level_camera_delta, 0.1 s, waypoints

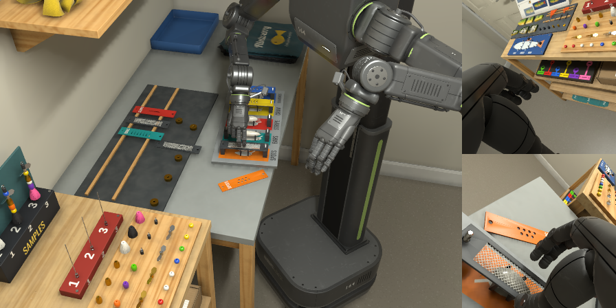R 15 1070 1256, 1 100 -4, -12 -4 -99, 37, tips 13 14 105, 20 64 105, 6 64 105, -8 34 55, -18 33 50. L 192 757 829, 0 100 0, 77 0 64, 81, tips 13 10 103, 18 -89 104, 3 -90 105, -11 -90 102, -24 -88 86. Base. Camera 1963, -1 67 74, 100 2 0

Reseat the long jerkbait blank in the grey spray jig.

R491484516491499501495t500506499i500497500m500497499r500500499l500500500 L500500501500500500500 B500500500
